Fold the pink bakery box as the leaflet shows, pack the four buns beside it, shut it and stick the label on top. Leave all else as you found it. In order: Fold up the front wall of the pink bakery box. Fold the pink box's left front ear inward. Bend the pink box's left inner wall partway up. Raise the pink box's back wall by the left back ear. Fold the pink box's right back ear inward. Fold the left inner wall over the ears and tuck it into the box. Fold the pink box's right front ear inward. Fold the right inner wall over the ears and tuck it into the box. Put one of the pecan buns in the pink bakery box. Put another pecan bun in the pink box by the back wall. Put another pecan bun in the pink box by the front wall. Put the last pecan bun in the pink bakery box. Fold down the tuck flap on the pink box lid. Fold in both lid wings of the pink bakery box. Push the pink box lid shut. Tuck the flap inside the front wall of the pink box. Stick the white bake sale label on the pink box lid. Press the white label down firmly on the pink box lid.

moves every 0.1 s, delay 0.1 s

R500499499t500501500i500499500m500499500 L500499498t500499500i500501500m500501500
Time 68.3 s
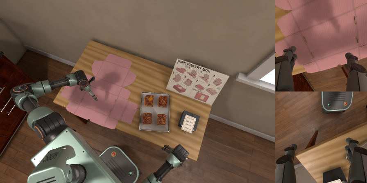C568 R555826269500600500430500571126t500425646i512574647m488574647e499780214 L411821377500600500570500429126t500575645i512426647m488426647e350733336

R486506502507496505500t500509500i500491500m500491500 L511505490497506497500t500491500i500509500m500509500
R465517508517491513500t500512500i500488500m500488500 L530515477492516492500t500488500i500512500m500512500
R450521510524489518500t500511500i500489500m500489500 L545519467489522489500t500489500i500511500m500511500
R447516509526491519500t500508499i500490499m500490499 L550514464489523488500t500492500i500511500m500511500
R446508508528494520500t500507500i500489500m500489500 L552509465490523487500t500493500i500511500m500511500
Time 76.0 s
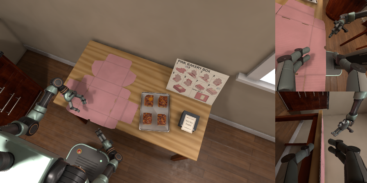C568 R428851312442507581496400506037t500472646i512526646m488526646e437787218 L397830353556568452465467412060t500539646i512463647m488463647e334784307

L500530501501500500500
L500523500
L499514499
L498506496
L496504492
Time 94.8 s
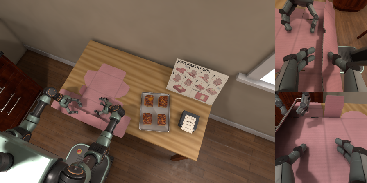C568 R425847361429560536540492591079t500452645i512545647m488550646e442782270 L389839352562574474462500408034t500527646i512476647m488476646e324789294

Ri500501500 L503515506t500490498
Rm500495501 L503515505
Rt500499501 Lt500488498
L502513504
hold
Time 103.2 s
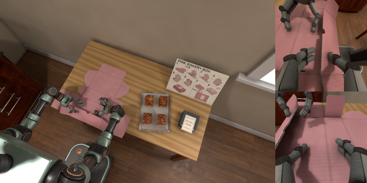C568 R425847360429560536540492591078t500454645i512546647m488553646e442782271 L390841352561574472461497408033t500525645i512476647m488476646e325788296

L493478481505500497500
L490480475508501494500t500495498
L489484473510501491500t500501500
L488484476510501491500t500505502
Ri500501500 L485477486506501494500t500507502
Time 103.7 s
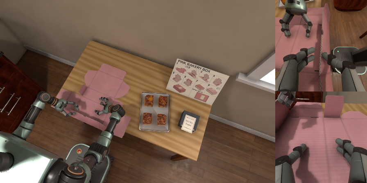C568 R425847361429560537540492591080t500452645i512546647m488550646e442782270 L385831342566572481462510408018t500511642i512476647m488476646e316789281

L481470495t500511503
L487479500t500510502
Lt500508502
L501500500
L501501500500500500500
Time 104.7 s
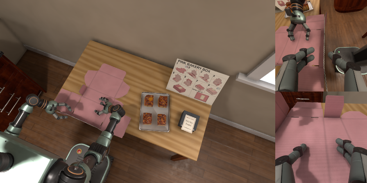C568 R425847361429560537540492591080t500452645i512547647m488550646e442782270 L375821337569570483462516409039t500528646i512473647m488473646e299786276

L448504481495500505500
L459521486496500504500
L475540493497500503500
L487553499
L494556504
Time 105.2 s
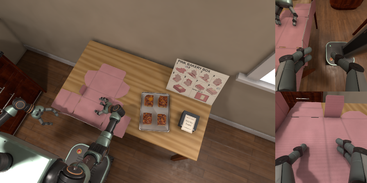C568 R425847360429561536540492591080t500452645i512547647m488551646e442782270 L352829329563574478461506408050t500534646i512467647m488467646e273772276

L500536516
L505513528
L511500535
Rm500496501 L515497533
L521494527
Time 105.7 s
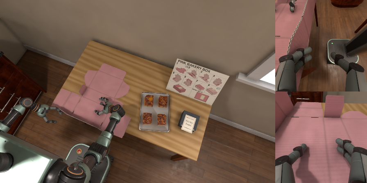C568 R425847361429560536540492591080t500452645i512547647m488550646e442782270 L352844338563574477461505408050t500534646i512467647m488467646e285781281

L527492520
L531490511i500498500
L534488504
L535489498
L535491495i500497500
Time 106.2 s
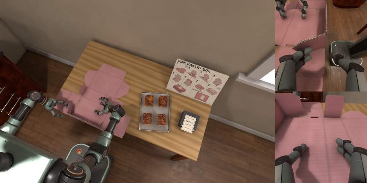C568 R425847361429560536540492591080t500452645i512547647m488550646e442782270 L366840347563574477461505408050t500534646i512468646m488467646e300786287

L536494492
L534497490
L521498493
L508499498t500499500
Li500500501
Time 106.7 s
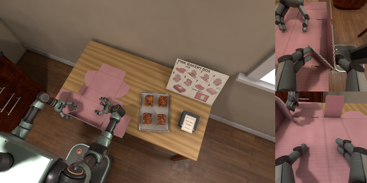C568 R425847361429560537540492591080t500452645i512547647m488550646e442782270 L382837343563574478461505408052t500535646i512465646m488467646e316789283

L500501501t500498500i500501501
hold
hold
L501501500
Lt500498499i500502499
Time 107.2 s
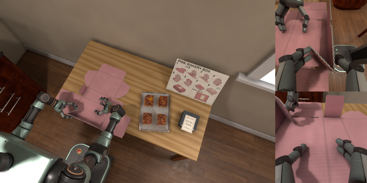C568 R425847361429560537540492591080t500452645i512547647m488550646e442782270 L382837343563574478461505408052t500535646i512465647m488467646e316789283

hold
hold
L501500499t500499500i500501500m500505500
L501500497t500500501
L501500496
L501501497m500505500
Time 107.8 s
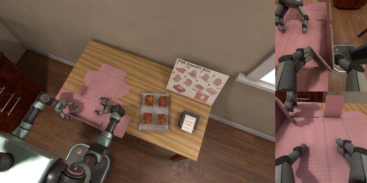C568 R425847361429560537540492591080t500452645i512547647m488550646e442782270 L383837342563574478461505408049t500534645i512466647m488470646e316789282

L502501497m500505500
L502500497m500505500
L501500497t500500499m500505500
L500500497m500505500
L500501498m500505500
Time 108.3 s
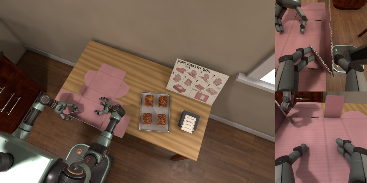C568 R425847361429560537540492591080t500452645i512547647m488550646e442782270 L383837340563574478461505408046t500534646i512466647m488476646e316789280

L500501498m500505500
L500501498m500505500
L500500498t500494499i500505499m500503499
L500500497
L500500497t500494500m500503499
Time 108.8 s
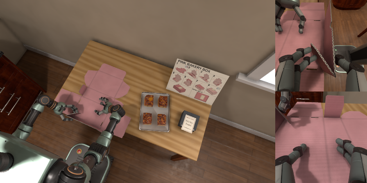C568 R425847361429560537540492591080t500452645i512547647m488550646e442782270 L382837339563574478461505408042t500533645i512468647m488482647e316789279

L500500498t500495500i500504500m500504499
L500500499t500495500i500504500m500506499
Lt500494499i500505500m500507499
Lt500493498i500506499m500508498
Lt500492498i500506499m500508498
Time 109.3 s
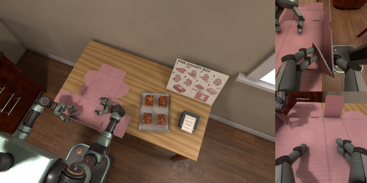C568 R425847361429560537540492591080t500452645i512547647m488550646e442782270 L382837337563574478461505408030t500526645i512474646m488484646e316789277

Lt500492498i500506499m500508498
Lt500492498i500505499m500508498
Lt500492498i500506499m500508498
L500500501t500492498i500505499m500508498
Lt500492498i500506499m500508498
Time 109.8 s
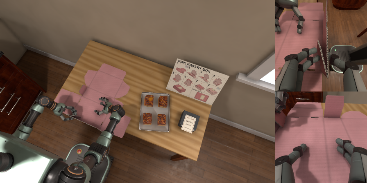C568 R425847361429560537540492591080t500452645i512547647m488550646e442782270 L382837337563574478461505408015t500518643i512482644m488492645e316789277

hold
L500500502t500499499i500500501m500502499
L500500503t500502500i500496501m500499500
L500500504t500504500i500494500m500497499
L500500505t500504500i500494500m500496500
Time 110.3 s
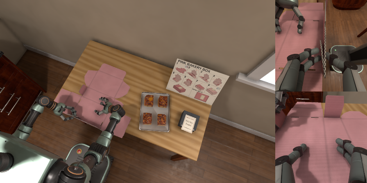C568 R425847361429560537540492591080t500452645i512547647m488550646e442782270 L382837338563574478461505408010t500517643i512486644m488493645e316789278

L500500505t500504500i500494500m500495500
L500500505t500512501i500488502m500481501
L501500504t500517502i500487502m500475501
L501500504t500515501m500478500
L501500504t500505501i500492501m500490500
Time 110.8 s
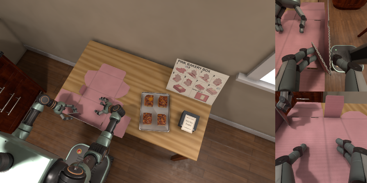C568 R425847361429560537540492591080t500452645i512547647m488550646e442782270 L382837340563574478461505408039t500530645i512473646m488476646e316789280

L501500504t500499500m500498500
L501500504i500498500
L501500504t500498500i500501500
L501500504i500501500
L500500505t500500501
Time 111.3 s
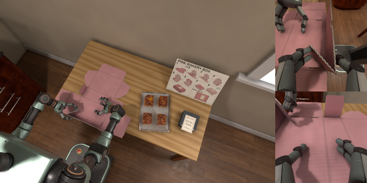C568 R425847361429560537540492591080t500452645i512547647m488550646e442782270 L382837341563574477461505408052t500535645i512466647m488466646e316789282

L491499507t500496500i500502500m500502500
L481500510t500492499i500505500m500505500
L475500511i500505499
L472500510m500504500
Rt500501500 L474497509i500503500m500503500
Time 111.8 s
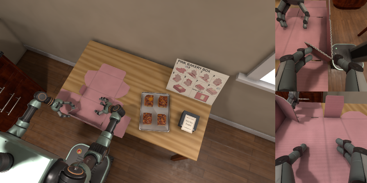C568 R425847361429560537540492591080t500452645i512547647m488550646e442782270 L375837345563574478461505408045t500531645i512470646m488470646e309788285

L475494510501501500500t500503501i500498501m500498501
L477495510507507496500t500506501i500496501m500495501
L478499509516516492500m500495500
L479502508521520491500
L479502507523521491500
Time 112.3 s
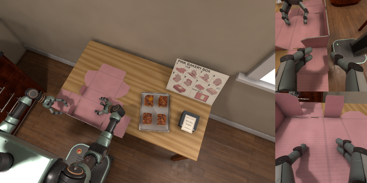C568 R425847361429560537540491591080t500452645i512547647m488550646e442782270 L362835350565573479452518414048t500533646i512468647m488468647e294784290

L479502507523520491500
L479501507524520491500
L479501507525521491500
L479502507525520492500
L479502508524519492500
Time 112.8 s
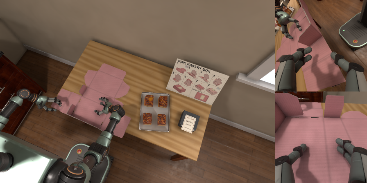C568 R425847361429560537540491591080t500452645i512547647m488550646e442782270 L350836354570570485432558455050t500534646i512468647m488467647e281778291

L479502507525520493500
L478503508525519493500
L476505509525519494500
L471512511524518495500
L466520512521515495500
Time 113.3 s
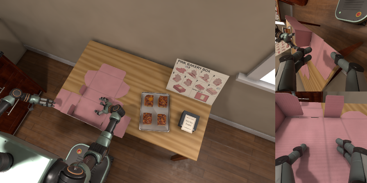C568 R425847361429560537540491591080t500452645i512547647m488550646e442782270 L338837358575566490435575511050t500534646i512468647m488467647e273771292

L463528514514509497500
L463535515
L478540513
L498543511
L511536508
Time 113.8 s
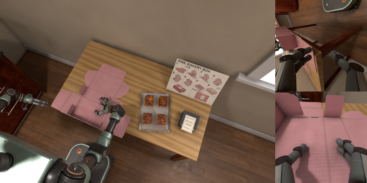C568 R425847361429561537540491591080t500452645i512547647m488550646e442782270 L320853365577564493442574535050t500534646i512468647m488467647e279774302

L509519504
hold
hold
L500500500
hold
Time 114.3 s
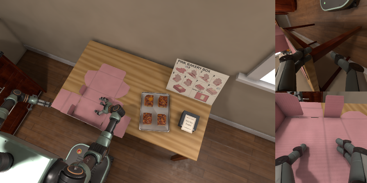C568 R425847361429560537540491591080t500452645i512547647m488550646e442782270 L323862367577564493442573535050t500534646i512468647m488467647e288777309

hold
hold
L501499500
hold
hold
L506505498
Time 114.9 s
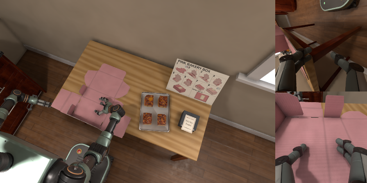C568 R425847361429560537540491591080t500452645i512547647m488550646e442782270 L323862367576564493442573535050t500534646i512468647m488467647e288777308

L512509495
L517508494
L516501494
L512482496498501499500
L507464498497502497500
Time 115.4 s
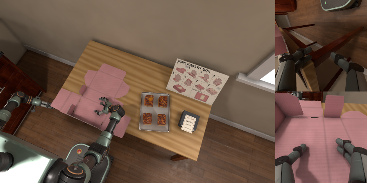C568 R425847361429560537540491591080t500452645i512547647m488550646e442782270 L329864364576564493442573535050t500534646i512468647m488467646e290779306

L508456499496502498500
Rt500500501 L512455498496502499500
L516455497497502499500
L520457497497502500500
Rt500501500 L527462498496502502500
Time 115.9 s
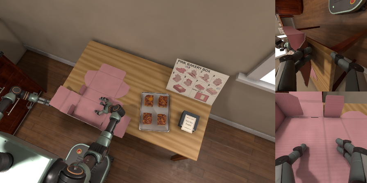C568 R425847361429560536540492591080t500452645i512547647m488550646e442782270 L334841362577562486444577532050t500534646i512468647m488467646e279774299

Rt500502500i500499500m500496501 L533465498497502504500
Rm500495501 L536467498497502505500
L536470499497502506500
Rm500496501 L540475500497502506500
L543480500497502506500
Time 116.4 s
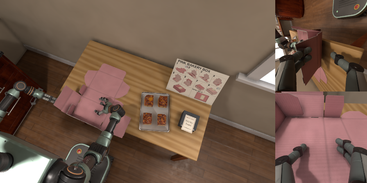C568 R425847361429560537540492591079t500452645i512546647m488550646e442782270 L352823361571568480439573530050t500534646i512468647m488467646e280775299

Rt500501501 L545485499497502505500i500499500
Ri500501500 L543488499497502505500
L527493500
Rm500497501 L507498501i500498500
Rt500501500 L481505501501499498500
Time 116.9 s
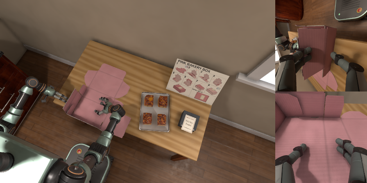C568 R425847361429560536540492591080t500451646i512547647m488550646e442782270 L370817360565572475434569529050t500534646i512468647m488467646e301784302

Rm500497501 L462511502502498496500
L456515502502498494500
L455516502503498494500
L457508507502499496500
L462497512
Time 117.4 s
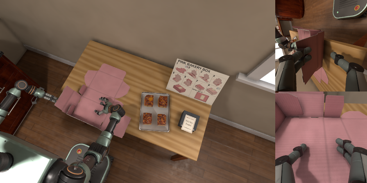C568 R425847361429560536540492591080t500452645i512547647m488550646e442782270 L350823361571567480439573530051t500534646i512467647m488467646e282776300

Rt500501500 L478495510i500500499
Ri500499500m500496501 L494498504500499500500i500501500
hold
hold
R500506495t500506501i500496500m500494501 L495491524499501505500t500496500i500504500m500504500
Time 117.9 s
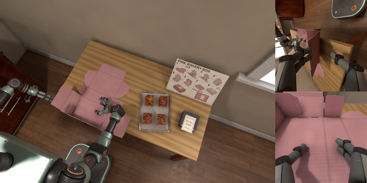C568 R425847361429560537540491591080t500452645i512546647m488550646e442782270 L342822364572567481440574530050t500534646i512468646m488467646e274770302

R500499495t500515499i500489499m500486500 L491482547499502510500t500495500i500505500m500505500
R499495493t500525497i500481498m500476499 L505479555498502512500t500495500
R497493489500499500500t500531492i500476496m500470496 L525483547498502513500t500495500i500505500m500505500
R496493485t500525493i500478496m500475496 L543485535498502513500t500497499i500502500m500502500
R496495485501500500500t500486503i500509502m500507501 L542489520499502510500t500499500
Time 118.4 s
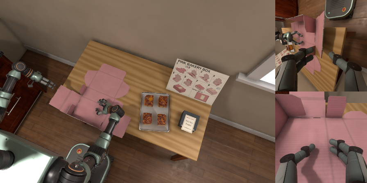C568 R424845358430562535539492592028t500481641i512525644m488526644e440784266 L346814388558578476428563530039t500528646i512473646m488472646e291772321

Rt500477506i500516503 L524495507500501505500t500495499i500503500m500503500
R498499497 Lt500499500i500501500m500501500
Lt500497499i500503499m500503499
Lt500501500i500499500m500501500
Li500499500
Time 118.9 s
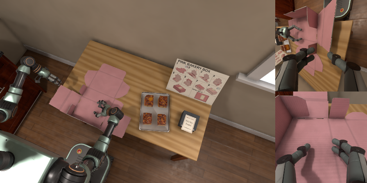C568 R423845355430562536539492592058t500462645i512537646m488537646e438785262 L354813391553581475425558530033t500525645i512476646m488475646e305772329

L501499499
hold
hold
R497499491 L530498508499501506500
R495499483501500500500 L559499516499501512500
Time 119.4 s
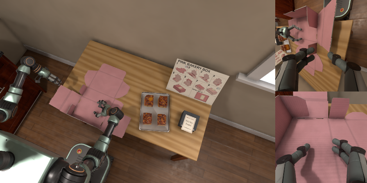C568 R423845355430562536539492592059t500462645i512537646m488537646e438785262 L355813392552582475424558530034t500526645i512475646m488475646e305772329

R496500481 L573504512499502514500
R497500483501500500500 L567513504499502513500
R496502486 L556518499499501511500
R494505489 L547519497500501509500
R496509493 L534515496500501507500
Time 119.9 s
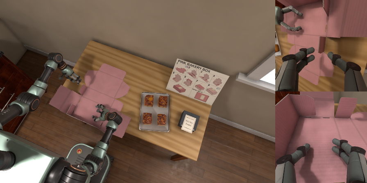C568 R421846347430561537539491591059t500462646i512538646m488537646e434788253 L388819396532590470414541531034t500526645i512475646m488475646e339764338

R498513497 L516507497
R500513498 L503501499
Rm500502501
hold
Rm500502502
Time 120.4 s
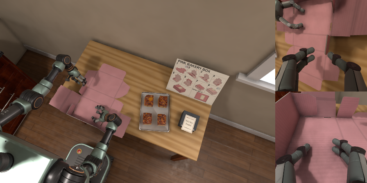C568 R420847346429560538540489591058t500462645i512538646m488537645e435788253 L394822395528591470413537532034t500526645i512475646m488475646e348758340

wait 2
Rm500503502
Rm500504502
Rt500500501m500504503
L500499501
Rm500505503
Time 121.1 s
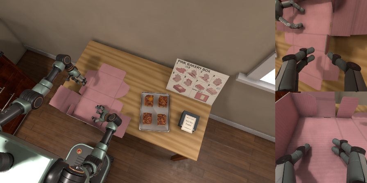C568 R420847346430560538540489591059t500461645i512538646m488536646e435788253 L394822395528591470413537532034t500526645i512475646m488475646e348758340

Rm500506502
L500502500t500497500i500503500m500504500
R499513497498499499500m500507502 L500513498t500496500i500504500
L499526496m500504500
Rm500507502 L499531495t500496500i500504500m500504500
R499513498m500508502 L499530496t500496500i500504500m500504500
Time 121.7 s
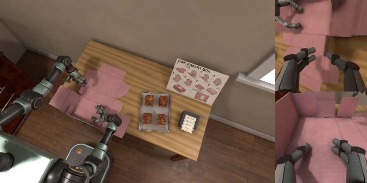C568 R420847346430560538540489591058t500461646i512538646m488536647e435788253 L394827394528591470413537531028t500523645i512478646m488479646e348758340

Rt500499500 L500518498i500504500m500504500
L501506500t500496500i500504500m500504500
Rm500509502 Lt500496500i500504500m500504500
Li500504500m500504500
Rm500510502 Lt500496500i500504500m500504500
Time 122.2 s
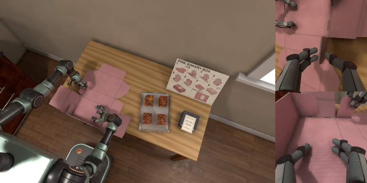C568 R420847346430560538540489591058t500461646i512538646m488536647e435788253 L394835393528591470413537532017t500517645i512483646m488484646e348756341

Lt500496500i500504500m500504500
Li500504500m500505500
Rt500499500m500511501 Lt500496500i500504500m500505500
Lt500496500i500504500m500505500
Lt500496500i500504500m500505500
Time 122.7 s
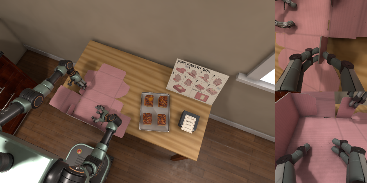C568 R420847346430560538540489591058t500461646i512538646m488536646e435788253 L394835393528591471413537532006t500512645i512489646m488490646e348756341

Rm500511502 L499498497502500499500t500501500i500504500m500502500
Rm500512502 L497495493504500498500i500504500m500500499
L496494489505500498500t500497499i500501500m500503499
L495493487506499497500t500491497i500503499m500506498
L494494484507499497500t500487495i500506497m500509497
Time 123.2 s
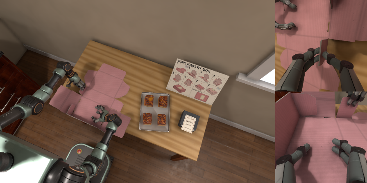C568 R420847346430560538540489591058t500462645i512538646m488536646e435788253 L393834390530592476413537533002t500512645i512493647m488493646e345767333

Rm500513502 L493495481508499497500t500487494i500508496m500511495
L493497479508499496500i500509495
L493500479507499496500m500512495
Rt500498501m500514502 L492502478506499497500i500508496
L492505478506499497500
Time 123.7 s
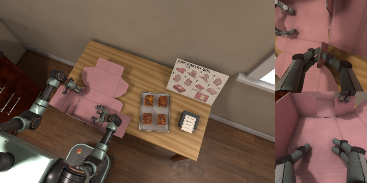C568 R420847346429560538540489591058t500462645i512538646m488537646e435788253 L390831381536593491415537537000t500509645i512493646m488493647e338781314

L492508479507500497500
Rm500514502 L492511480507500496500
L492514481506500496500
Rm500514502 L493516484506500497500
Rt500497500m500514502 L494519485507500497500
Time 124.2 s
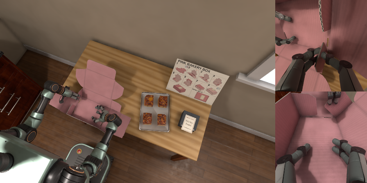C568 R420847346429560538540489591058t500462646i512538646m488537646e435788253 L386834371543590504417537542000t500508644i512493647m488493647e331788296

L494520487507499497500t500491497i500510495m500513494
Rt500496500 L494522488507499497500
L496518493504500498500
hold
Rt500495501
